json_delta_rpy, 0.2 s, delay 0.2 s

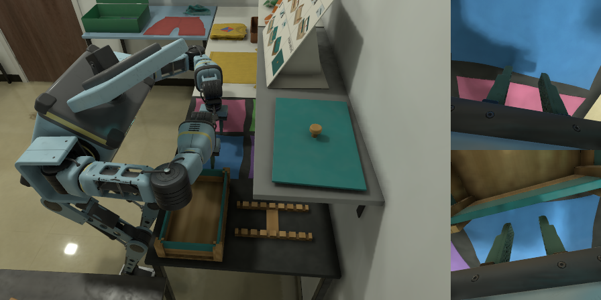R 427 12 54, 0 -1 -100, -100 -3 0, 39. L 426 230 44, 1 1 -100, -100 -2 -1, 40. Base. Camera 632 -769 910, -12 71 -70, 99 14 -3

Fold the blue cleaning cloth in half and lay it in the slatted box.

{"right": {"position": {"x": -0.4, "y": 0.0, "z": -7.8}}, "left": {"position": {"x": -0.1, "y": -0.4, "z": -7.4}}}
